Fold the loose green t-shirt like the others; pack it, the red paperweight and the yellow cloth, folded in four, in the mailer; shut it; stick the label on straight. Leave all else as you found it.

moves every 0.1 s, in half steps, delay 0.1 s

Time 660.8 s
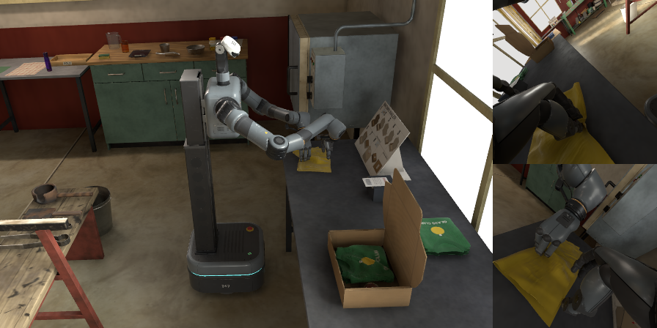C529 R592780781500600502494498600052t517512623i527581624m506581624r484581621e523731707 L562797800500600499494501600000t516465624i524449625m506448625r487452621e510756895

L499506502
hold
L499508502
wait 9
L499502502
L499498502
L500490500
L500482500
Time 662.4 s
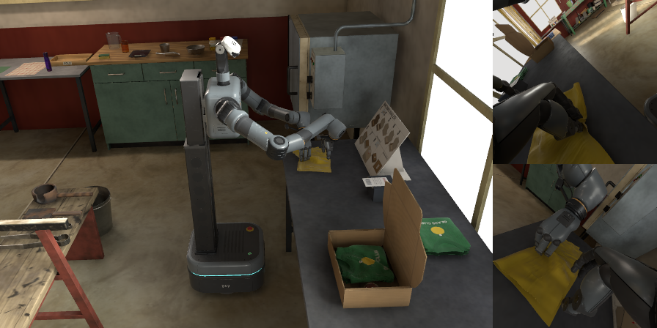C529 R592780781499600502494498600052t517512623i527581624m506581624r484581621e523731707 L562796800500600499494501600000t516465624i524449625m506449625r487452621e510755895

L500478500
L500476500
L500476500
L500478500
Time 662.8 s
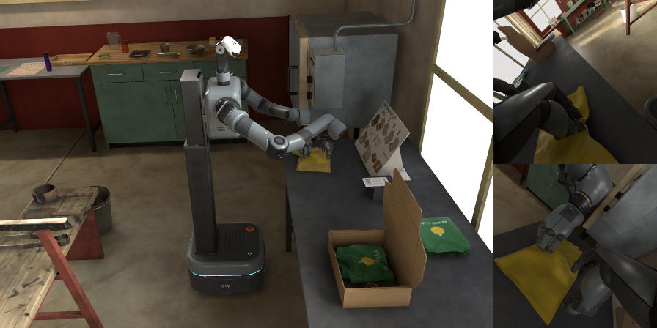C529 R592780781499600502494498600052t517512623i527581624m506581624r484581621e523731707 L562791800500600499494501600000t516465624i524449625m506449625r487452621e511754895

L500478500
L500478500
L500482500499500502500
L500486500
